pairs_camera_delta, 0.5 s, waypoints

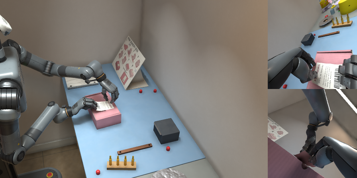R -236 99 1666, 88 18 44, 40 -79 -47, 0, tips 17 42 123, 24 54 124, 6 54 124, -13 48 119. L -149 66 1689, -4 79 61, -92 -27 30, 17, tips 16 -30 123, 25 -64 125, 6 -62 125, -14 -63 121. Base. Camera 2059, 4 -80 -60

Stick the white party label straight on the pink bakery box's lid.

R: position x=+0 y=+0 z=+0 thumb thumb_x=+3 thumb_y=+15 thumb_z=-6 index index_x=-1 index_y=-9 index_z=-4 middle middle_x=+0 middle_y=-7 middle_z=-4 ring ring_x=+0 ring_y=+0 ring_z=+0 | L: position x=-3 y=+26 z=+22 rotation rx=-0.4 ry=+6.1 rz=+4.8 grip=-1 thumb thumb_x=+0 thumb_y=+0 thumb_z=+0 index index_x=+0 index_y=+1 index_z=-1 middle middle_x=+0 middle_y=+0 middle_z=+0 ring ring_x=+0 ring_y=+0 ring_z=+0 | base forward=+0 left=+0 turn_left=+0.0
